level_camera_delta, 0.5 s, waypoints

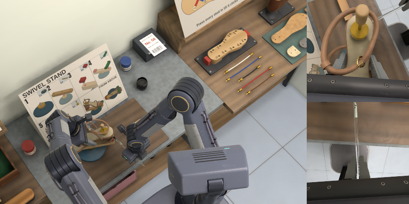R -2 1680 654, 1 100 0, 68 -1 73, 5. L -184 1664 735, 49 87 11, 22 0 -98, 51. Base. Camera 2590, 4 88 48, 100 -4 0

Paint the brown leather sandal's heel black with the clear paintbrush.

R498499482500483501495 L501500500500500500482 B500500500
